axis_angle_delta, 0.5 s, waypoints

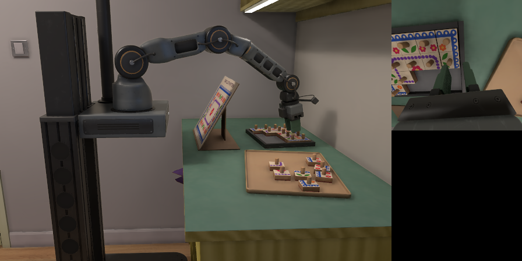R 689 124 80, 20 4 -98, 21 -98 0, 28. Base. Camera 238 -1207 406, 4 97 -24, 100 -4 0

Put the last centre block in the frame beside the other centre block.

position: -7.3 -17.8 0.5; rotation: -0.04 0.08 1.00 33.3
base: 0.0 0.0 0.0
